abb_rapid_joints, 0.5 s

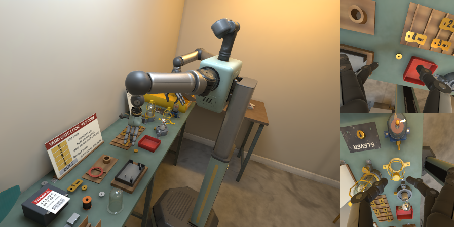R joints 93 44 -102 127 -80 -4 -13, 400 -180 182, -1 0 -100, -99 -11 1, 42, tips 0 -31 145, 23 103 129, 0 29 146, -23 103 129. L joints 104 67 -127 127 -67 -10 -103, 373 332 128, 0 0 -100, 35 -94 0, 87, tips 0 53 145, 23 -102 130, 0 -52 147, -23 -100 131. Torso joints 878. Base. Camera -190 1159 824, 35 -82 -46, -87 -47 16
T_ROB_R: MoveAbsJ [93.4,43.7,-102.4,127.3,-80.4,-3.8,-13.4], vmax, fine, tool0;
T_ROB_R: g_MoveTo 41.8;
T_ROB_R: Set_thumb [0.0,-30.9,144.7];
T_ROB_R: Set_index [23.0,102.9,128.7];
T_ROB_R: Set_middle [0.0,28.6,146.4];
T_ROB_R: Set_ring [-23.0,102.9,128.7];
T_ROB_L: MoveAbsJ [103.6,67.2,-126.9,127.0,-67.2,-10.0,-103.4], vmax, fine, tool0;
T_ROB_L: g_MoveTo 87.3;
T_ROB_L: Set_thumb [0.0,53.4,145.0];
T_ROB_L: Set_index [23.0,-102.2,129.6];
T_ROB_L: Set_middle [0.0,-51.6,146.6];
T_ROB_L: Set_ring [-23.0,-100.3,131.2];
Set_torso [878.2];
Set_base [0.0,0.0,0.0];

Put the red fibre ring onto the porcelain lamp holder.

T_ROB_R: MoveAbsJ [93.4,43.7,-102.4,127.2,-80.4,-3.8,-13.4], vmax, fine, tool0;
T_ROB_R: g_MoveTo 42.5;
T_ROB_R: Set_thumb [0.0,-30.7,144.7];
T_ROB_R: Set_index [23.0,103.3,128.2];
T_ROB_R: Set_middle [0.0,29.6,146.4];
T_ROB_R: Set_ring [-23.0,102.3,129.0];
T_ROB_L: MoveAbsJ [99.7,81.2,-121.5,112.3,-69.6,-7.2,-89.7], vmax, fine, tool0;
T_ROB_L: g_MoveTo 87.8;
T_ROB_L: Set_thumb [0.0,53.9,145.0];
T_ROB_L: Set_index [23.0,-101.8,130.1];
T_ROB_L: Set_middle [0.0,-51.2,146.6];
T_ROB_L: Set_ring [-23.0,-103.8,127.8];
Set_base [-0.1,0.1,0.0];
